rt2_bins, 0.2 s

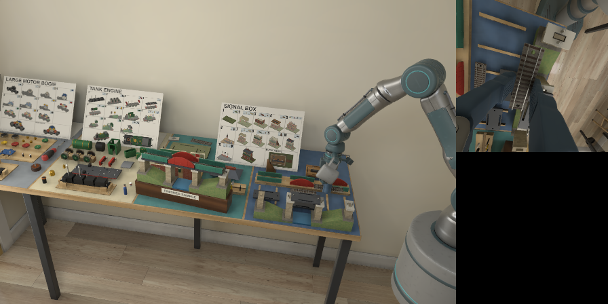R 416 297 147, -10 3 -99, -91 39 10, 30. Base. Camera -775 1023 1102, 83 -21 -52, -22 -98 5

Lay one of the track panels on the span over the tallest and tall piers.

0 124 164 136 127 128 129 252 128 128 128
